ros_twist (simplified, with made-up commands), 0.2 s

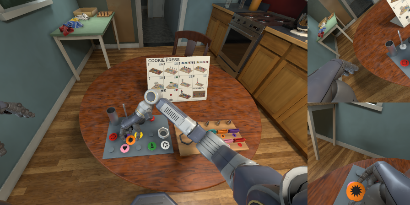R 394 83 844, -40 3 -92, 0 100 3, 26, tips 15 18 124, 15 75 125, 6 44 66, -10 40 59, -22 41 53. L 322 369 1082, 0 0 -100, -100 0 0, 96, tips 15 12 123, 21 -106 124, 4 -106 125, -13 -107 122, -28 -104 102. Base. Camera 113 -5 1391, 68 -6 -73, -8 -100 0

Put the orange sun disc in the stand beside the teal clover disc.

right_twist: {linear: {x: 0.017, y: -0.269, z: 0.049}, angular: {x: 0.02, y: -0.49, z: 0.01}}
right_gripper: {position: 0.012}
right_thumb: {thumb_x: 0.000, thumb_y: 0.000, thumb_z: 0.000}
right_index: {index_x: 0.000, index_y: 0.000, index_z: 0.000}
right_middle: {middle_x: 0.000, middle_y: 0.000, middle_z: 0.000}
right_ring: {ring_x: 0.000, ring_y: 0.000, ring_z: 0.000}
right_little: {little_x: 0.000, little_y: 0.000, little_z: 0.000}
left_twist: {linear: {x: 0.000, y: 0.000, z: 0.000}, angular: {x: 0.00, y: 0.00, z: 0.00}}
left_gripper: {position: 0.096}
left_thumb: {thumb_x: 0.000, thumb_y: 0.000, thumb_z: 0.000}
left_index: {index_x: 0.000, index_y: 0.000, index_z: 0.000}
left_middle: {middle_x: 0.000, middle_y: 0.000, middle_z: 0.000}
left_ring: {ring_x: 0.000, ring_y: 0.000, ring_z: 0.000}
left_little: {little_x: 0.000, little_y: 0.000, little_z: 0.000}
cmd_vel: {linear: {x: 0.000, y: 0.000}, angular: {z: 0.00}}
